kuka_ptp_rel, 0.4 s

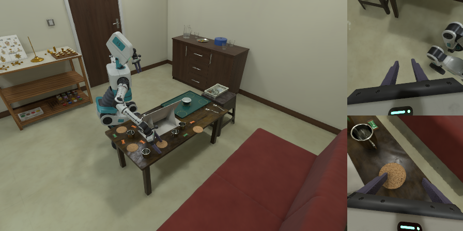R joints 86 114 -112 61 127 -45 -45, 200 -824 23, 46 -19 -87, -40 -92 -1, 124. L joints 108 90 -82 129 108 -95 -3, 335 329 218, 18 -19 -97, -71 -71 0, 45. Torso joints 27. Base. Camera -177 -1978 1245, 32 74 -59, 92 -38 2

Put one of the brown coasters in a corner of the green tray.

R: PTP_REL {A1 -5.64, A2 3.96, A3 10.74, A4 4.08, A5 -3.92, A6 -4.96, A7 4.01}
L: PTP_REL {A1 0.01, A2 -0.05, A3 0.00, A4 0.01, A5 -0.01, A6 -0.01, A7 0.06}
